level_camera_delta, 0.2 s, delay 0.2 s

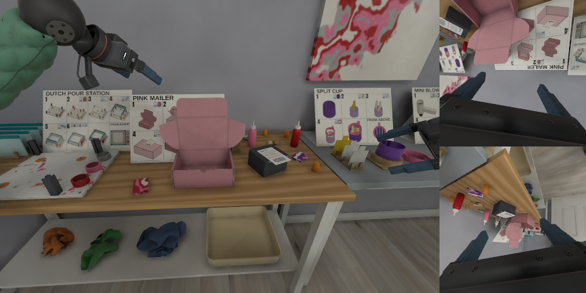R 457 247 430, -68 59 43, -29 32 -90, 110. L -223 70 549, 32 56 76, -89 -8 44, 110. Base. Camera 448, 0 47 88, 100 0 0

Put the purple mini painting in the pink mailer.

R504500498500500500500 L504498497500500500500 B489409608
